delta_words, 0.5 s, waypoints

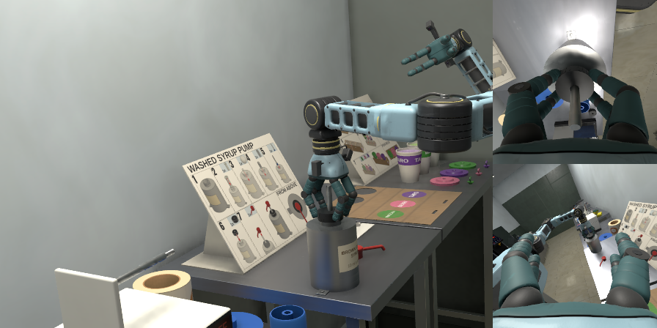R 485 133 1768, -60 7 -79, -70 44 57, 112, tips 19 -66 131, 19 66 131, -19 66 131, -19 -66 131. L 146 421 1359, -1 100 0, 74 1 -67, 37, tips 20 26 130, 19 -27 131, -19 -28 131, -19 27 131. Base. Camera 1389, -2 21 98, 100 9 0

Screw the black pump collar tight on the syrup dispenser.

R right 0 tipaway 0 L right 0 ccw 19 open 10t500506500i500494500m500494500r500506500 B500500500
